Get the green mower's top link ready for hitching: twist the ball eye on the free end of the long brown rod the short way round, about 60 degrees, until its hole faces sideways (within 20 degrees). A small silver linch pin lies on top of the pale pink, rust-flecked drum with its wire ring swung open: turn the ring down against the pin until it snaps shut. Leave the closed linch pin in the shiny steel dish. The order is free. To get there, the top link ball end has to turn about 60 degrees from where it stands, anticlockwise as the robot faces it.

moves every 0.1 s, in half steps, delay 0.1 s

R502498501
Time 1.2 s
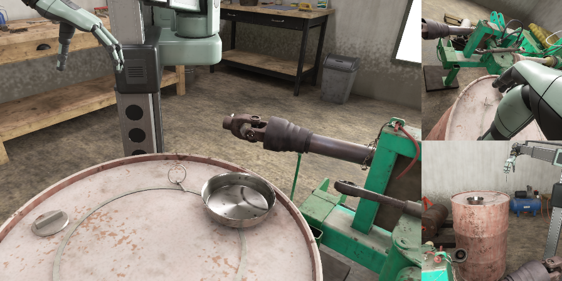C529 R437544411500600500600500507096t515488623i521606624m504606625r487607622e421498429

R513502506499498502500
R529510512497494500500
R557522520493486502500
R579532528492480501500
R599540535487476502500
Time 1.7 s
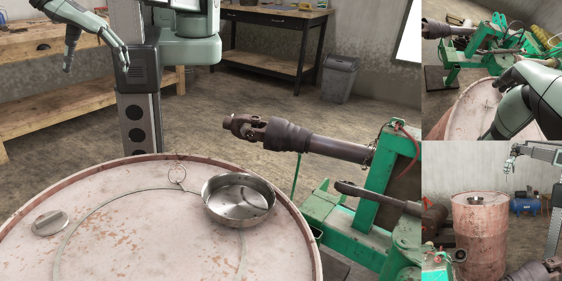C529 R443547413500600497599501511096t515488623i521606624m504606625r487607622e428500431

R612546541487472502500
R619552542485470503500
R624554543486470501500
R622552542486470501500
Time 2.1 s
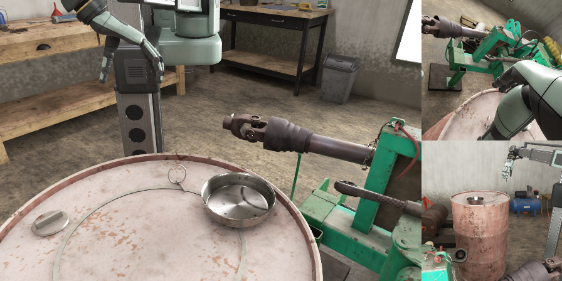C529 R462555420499599490596504527096t515488623i521606624m504606625r487607622e447508439

R623552545486470501500
R621552543486470501500
R623554545486470501500
R621552543486470501500
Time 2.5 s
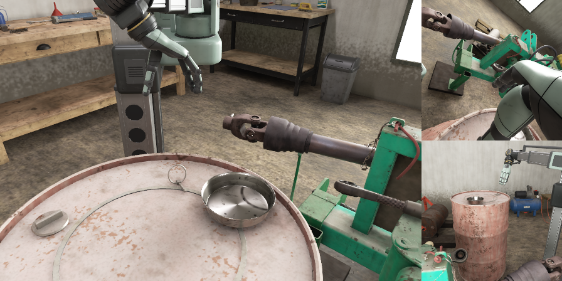C529 R482564427501598481590507544096t515488623i521606624m504606625r487607622e466515447

R623552545485470503500
R621552543485470503500
R621552543486468501500
R621554543486468501500
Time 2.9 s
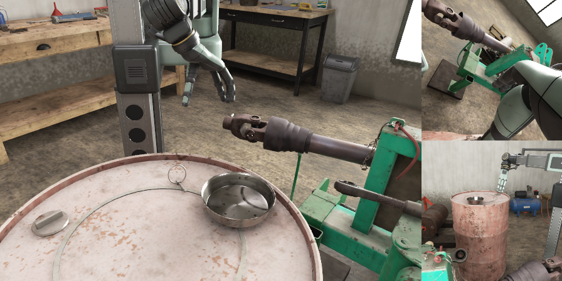C529 R503574434503596473580513558096t515488623i521606624m504606625r487607622e485522455

R622552542486470501500
R624554543486470501500
R621552543486470501500
R621554543486470501500
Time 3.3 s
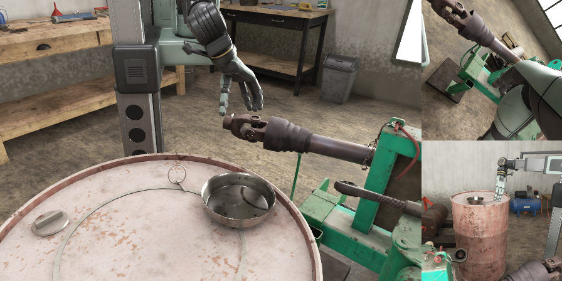C529 R524583441508594466568520570096t515488623i521606624m504606625r487607622e503530463

R619552542486470501500
R622554542486470501500
R619554542486468501500
R619554542486468501500
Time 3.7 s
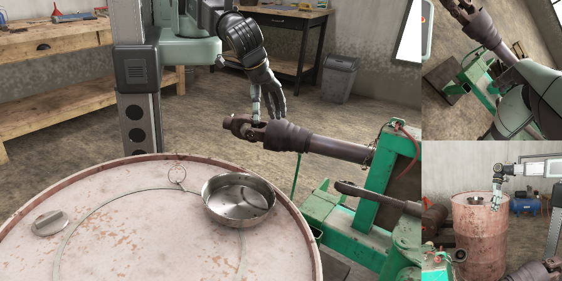C529 R545593449513591460554527580096t515488623i521606624m504606625r487607622e521537470

R619552542486468501500
R621552540486470501500
R622554542486470501500
R621554540486470501500
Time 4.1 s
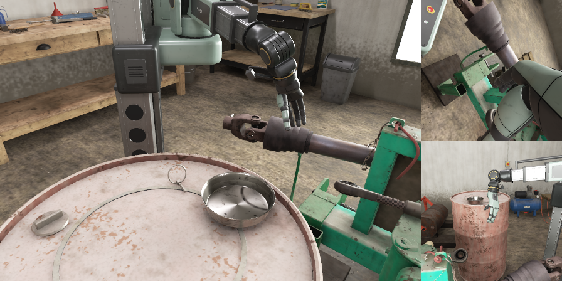C529 R565602456520587456538535586096t515488623i521606624m504606625r487607622e539544477

R619554542486470501500
R616556537486470501500
R613560531487472500500
R602568514490476499500
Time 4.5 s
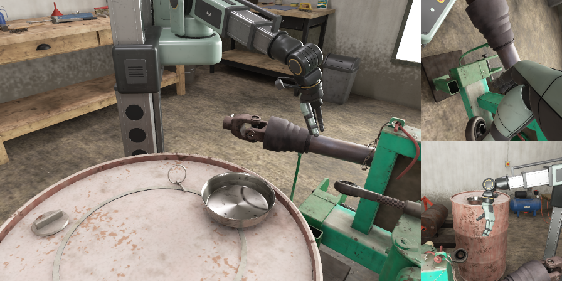C529 R586612463527584452522543588096t515488623i521606624m504606625r487607622e557552482

R586580492493484499500
R565584474497490500500
R547584461
R533570462500498500500
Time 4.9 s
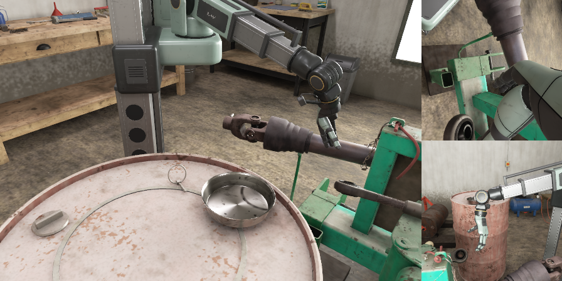C529 R600625461532582452514546588096t515488623i521606624m504606625r487607622e569564479

R522554469
R514534480
R506516490
hold
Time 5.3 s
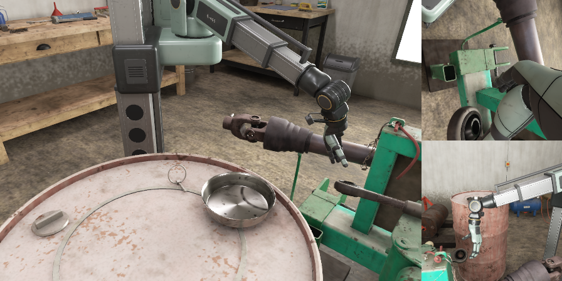C529 R604635456532582452514546588096t515488623i521606624m504606625r487607622e572571474

hold
R502498501
hold
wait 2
R502498501
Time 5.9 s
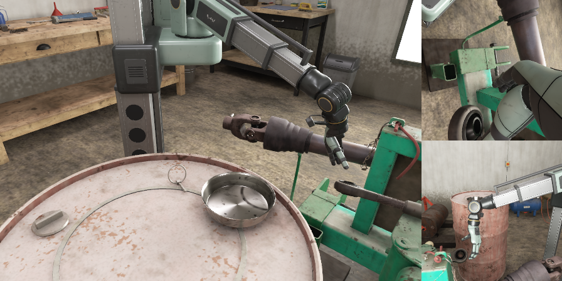C529 R605635456532582452514546588096t515488623i521606624m504606625r487607622e572571474

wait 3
R506514490t500502501i500498501m500498500r500498500
R513530479499500502500t500504501m500499500r500497500
R520550464t500515503i500492502m500496500
R522558459496500502500t500501500i500499500m500498500
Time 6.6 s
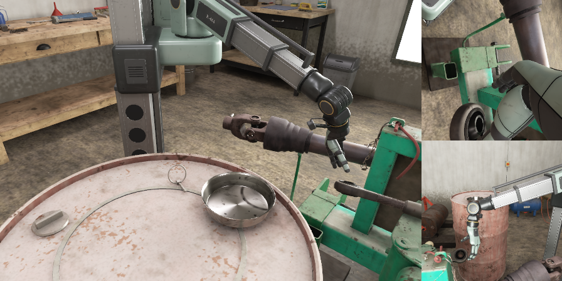C529 R606639453532582452513547587094t515494625i521602625m504605625r488604622e575575472

R523558461t500497499
R520552467
R517540475
R511530481
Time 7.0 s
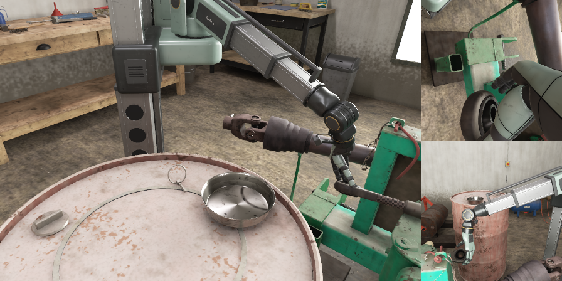C529 R610648447531581450513548587096t515491624i521603625m504603625r488604622e579583466

R506516490
hold
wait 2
Rt500506501i500494501m500496500r500497500
Rt500510501i500491501m500493500r500493500
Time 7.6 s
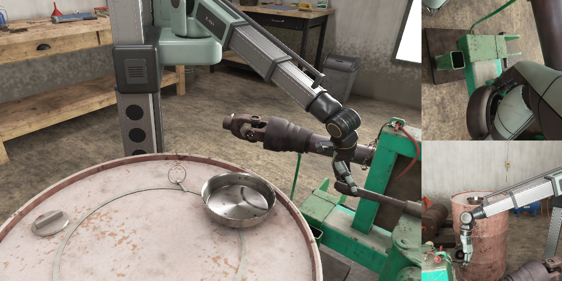C529 R611651446531581450513548587095t515492624i521602625m504602625r488603622e579585465

Rt500512500i500489500m500490500r500490500
Rt500499500i500489500m500490500r500490500
Ri500491500m500489500r500490500
Rt500512501i500497501m500499500r500495500
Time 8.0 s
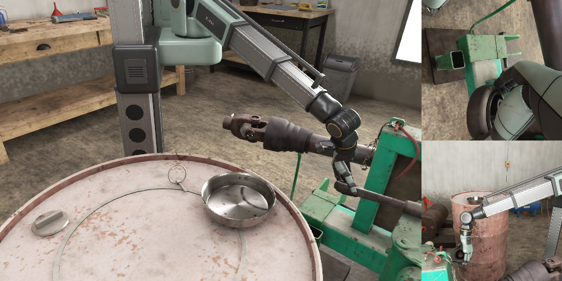C529 R611651446531581451513548587081t515495624i521591625m504591625r488590622e579585465

Rt501535499i499490501m500498500
Rt502550493i499480499m500493499
R502500504497500503500t502548491i499473498m500487499
R503502505492500506500i499471498m501485499r500499500
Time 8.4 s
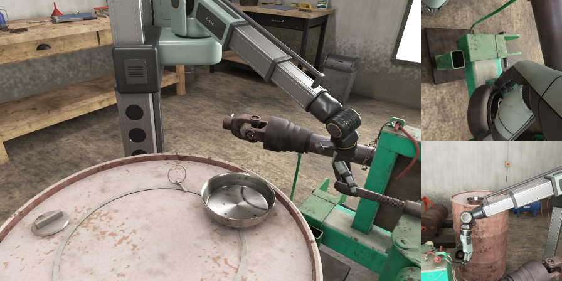C529 R611650445531581450513548587074t515504625i521593625m503593625r488589622e580585464

R502502507482500511500
R503504508472500518500
R503504508465500523500r500493500
R505504510462500526500
